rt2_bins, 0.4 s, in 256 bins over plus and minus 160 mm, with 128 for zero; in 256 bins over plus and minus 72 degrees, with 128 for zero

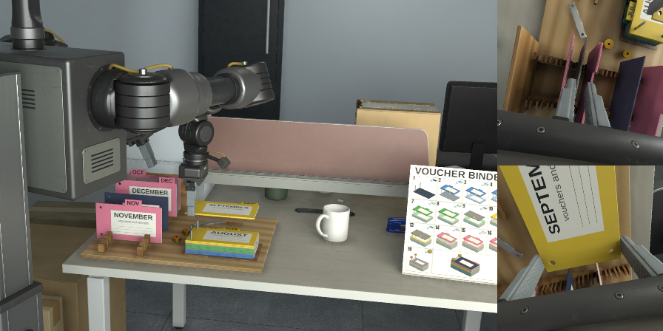R 545 -106 890, 1 1 -100, -95 -30 -1, 104. L 654 110 955, 12 -38 -92, -96 -29 0, 14. Base. Camera -981 -974 1489, 87 41 -27, 43 -90 3

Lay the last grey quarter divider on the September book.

0 128 127 106 127 129 127 35 128 129 123 128 128 128 223 128 128 128
